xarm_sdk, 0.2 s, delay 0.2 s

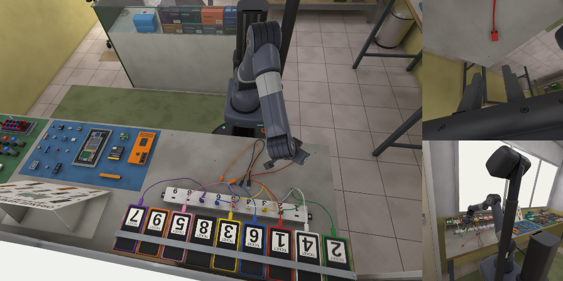R 438 209 144, -42 41 -81, -61 -79 -9, 31. Base. Camera 890 9 908, -52 -14 -84, -14 99 -8
arm.set_servo_cartesian([438.4, 209.2, 143.8, -173.6, 35.5, -33.8])
arm.set_gripper_position(237)
base.move(0.0, 0.0, 0.0)

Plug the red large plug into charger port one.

arm.set_servo_cartesian([412.1, 216.5, 68.1, -178.2, 42.9, -39.5])
